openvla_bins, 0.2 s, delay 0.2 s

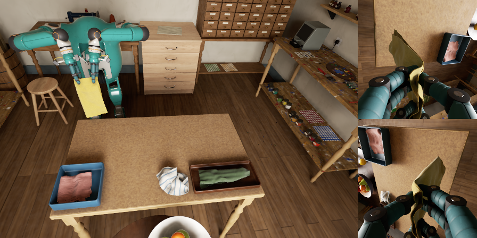R -543 -205 1138, 23 92 32, -26 -26 93, 0, tips 0 -7 146, 12 6 148, -12 5 147. L -468 -214 1156, -13 96 24, 27 26 -93, 0, tips 0 7 146, 12 -4 147, -12 -5 148. Base. Camera 1000, 7 -72 -69

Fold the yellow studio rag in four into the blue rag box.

128 128 128 128 128 128 0 128 128 128 128 128 128 128 128 128 128 128 128 128 128 128 0 128 128 128 128 128 128 128 128 128 135 110 134
